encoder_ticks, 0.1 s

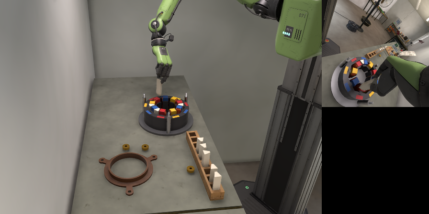R joints -49 120 97 34 44, 448 -364 176, 23 -5 -97, 11 99 -2, 6, tips 15 32 124, 16 62 125, 6 45 63, -11 44 55. Torso joints 804. Base. Camera 1102 620 725, -48 -72 -50, -84 55 2
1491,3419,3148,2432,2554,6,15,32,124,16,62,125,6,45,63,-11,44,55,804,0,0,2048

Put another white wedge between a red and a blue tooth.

1487,3413,3159,2403,2576,0,20,69,105,23,26,104,6,45,63,-11,44,55,806,0,0,2048
